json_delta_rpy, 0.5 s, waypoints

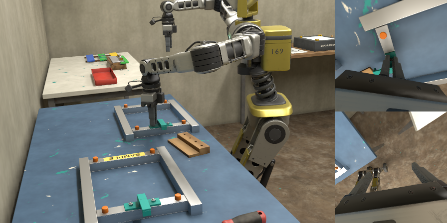R 403 -405 228, 0 0 -100, 0 -100 0, 110. L 414 273 53, 0 0 -100, -19 -98 0, 9. Base. Camera 221 1638 533, 10 -95 -31, -100 -9 -5

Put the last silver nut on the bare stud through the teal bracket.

{"right": {"position": {"x": 0.0, "y": -0.1, "z": 0.1}}, "left": {"position": {"x": 0.1, "y": 0.1, "z": 1.0}, "rotation": {"roll": 0.0, "pitch": 0.0, "yaw": 1.8}, "grip": 0.22}, "base": {"forward": -0.2, "left": 0.0, "turn_left": 0.0}}
